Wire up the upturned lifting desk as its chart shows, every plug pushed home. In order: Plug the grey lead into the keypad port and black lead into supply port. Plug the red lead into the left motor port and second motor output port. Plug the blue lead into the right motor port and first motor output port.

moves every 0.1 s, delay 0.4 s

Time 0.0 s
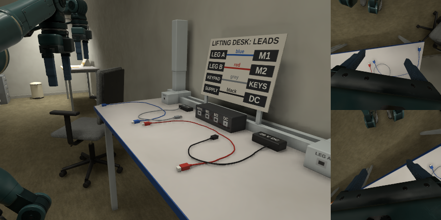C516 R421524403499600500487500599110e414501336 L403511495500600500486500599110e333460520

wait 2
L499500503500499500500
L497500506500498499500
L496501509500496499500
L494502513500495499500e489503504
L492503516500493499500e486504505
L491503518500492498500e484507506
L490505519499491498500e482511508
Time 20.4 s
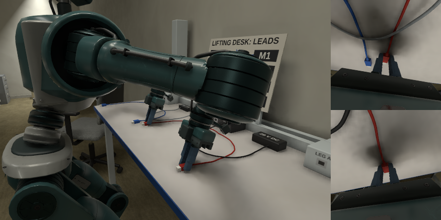C516 R511584386469594485543500410016e521514322 L477583480469594486541500409017e435520535

R508478514500465500500 L501476517500465500500e470487512
R509481517500464500500 L498481520500464501500e466489511
R511486519500465499500 L496487523500465501500
R512490521500465499500 L494492525500465501500
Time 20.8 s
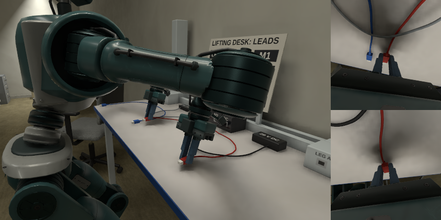C516 R512579389474594478565500424016e524513327 L477577483474594478564500423017e430517538

R512494524500464500500 L491496528500464500500
R512498526500465500500e509490531 L489499530500465500500
R508500527500465500500e508483531 L489500532500465501500
R504500528500465500500e506487529 L489500533500465501500
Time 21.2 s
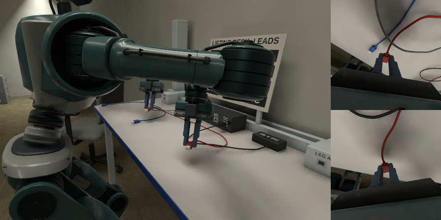C516 R516570396489594468595500468016e530510340 L477568492489594468594500467017e415512543

R501500529500465500500 L489500533501465500500
R498500529500465500500 L489500532501465500500
R495500529501464500500 L489500533500464501500
R493500530501464500500 L489500535500464501500
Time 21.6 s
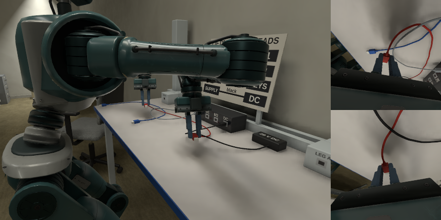C516 R521569407507594466598500522016e534506354 L472567504507594466598500521017e395510543

R493499531500465500500 L490500536500465500500
R494500532500465500500 L492500537500465500500
R497500534500465500500 L494500539500464500500
R501500537500464500500 L497500542501464501500
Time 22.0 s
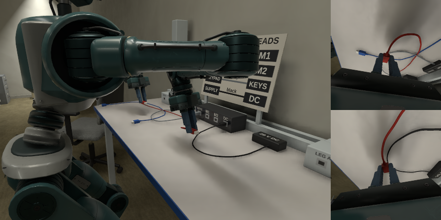C516 R520569420523594475572500570016e535504365 L467567519524594475572500569017e379507540

R509500542500464500500 L504500546500464501500
R519500546500465500500 L512501549500465500500
R531499546500472500500 L524501549500471500500e528504512
R541500545501478500500e498505512 L535502548500478500500e541506513
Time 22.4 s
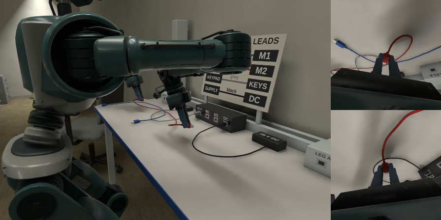C516 R517569434532594491526501597016e535503375 L464567535534594490526501596017e370505537

R545507541501482500500 L541507545501482500500e550507513
R542515534501485500500 L539515538501485500500
R532518524500489499500 L530518527501489500500
R519519512500493499500 L519520513501493500500
